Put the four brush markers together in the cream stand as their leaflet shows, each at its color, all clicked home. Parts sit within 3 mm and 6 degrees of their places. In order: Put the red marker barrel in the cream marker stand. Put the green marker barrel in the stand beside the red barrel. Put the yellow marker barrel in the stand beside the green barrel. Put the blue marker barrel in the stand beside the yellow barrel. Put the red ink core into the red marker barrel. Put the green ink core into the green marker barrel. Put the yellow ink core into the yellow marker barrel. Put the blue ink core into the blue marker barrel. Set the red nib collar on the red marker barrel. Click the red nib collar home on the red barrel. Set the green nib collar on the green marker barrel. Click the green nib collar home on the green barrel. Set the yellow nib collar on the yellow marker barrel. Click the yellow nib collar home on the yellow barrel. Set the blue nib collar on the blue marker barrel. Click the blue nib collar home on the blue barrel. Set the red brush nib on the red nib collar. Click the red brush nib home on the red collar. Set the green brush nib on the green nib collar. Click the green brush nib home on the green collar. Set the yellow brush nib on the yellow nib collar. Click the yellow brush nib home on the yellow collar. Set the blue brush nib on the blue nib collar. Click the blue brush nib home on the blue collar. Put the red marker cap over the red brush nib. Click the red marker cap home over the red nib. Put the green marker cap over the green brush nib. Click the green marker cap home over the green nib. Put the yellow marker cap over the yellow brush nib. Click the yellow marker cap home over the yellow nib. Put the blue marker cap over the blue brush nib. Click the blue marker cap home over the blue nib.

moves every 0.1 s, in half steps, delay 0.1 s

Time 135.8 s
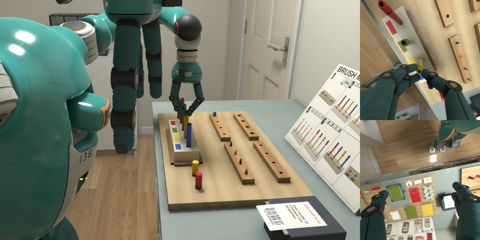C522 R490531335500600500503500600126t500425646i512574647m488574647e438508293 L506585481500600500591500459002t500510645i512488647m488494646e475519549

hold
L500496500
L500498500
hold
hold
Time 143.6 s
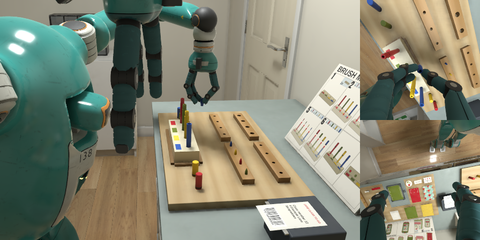C522 R490531335500600500503500600126t500425646i512574647m488574647e438508293 L517580494500600501591500459009t500511645i512488645m488482647e471518551

L472474409
L472480413
L474486419
L478498434
L483510450
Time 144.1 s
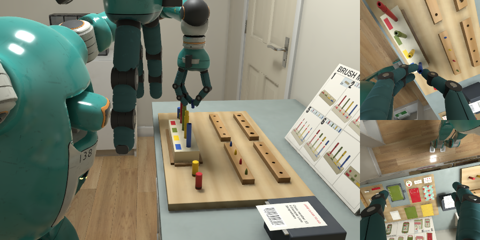C522 R490531335500600500503500600126t500425646i512574647m488574647e438508293 L509575470500600500591500459009t500511645i512488645m488482647e485516539

L491518474
L497524492
L500520500
L501512502e498498501
L500506500
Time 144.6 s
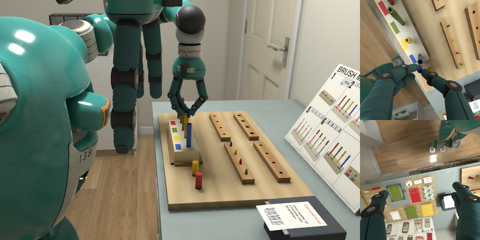C522 R490531335500600500503500600126t500425646i512574647m488574647e438508293 L508580466500600500591500459009t500511645i512488645m488482647e487518537

L500504500
hold
hold
hold
L501502502
L502506503
